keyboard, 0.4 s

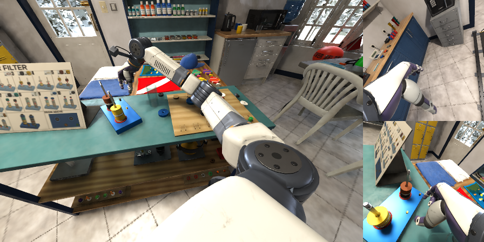R -282 309 556, -17 95 -24, -77 2 64, 34, tips 15 12 124, 15 80 125, 6 43 74, -10 40 66, -21 40 59. L -569 240 -544, 0 100 0, 64 0 77, 96, tips 15 12 123, 21 -106 124, 4 -106 125, -13 -107 122, -28 -104 102. Base. Head -43 44. Camera 445, 0 69 72, 100 0 0

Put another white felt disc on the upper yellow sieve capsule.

R> d92 r5 w21 e3
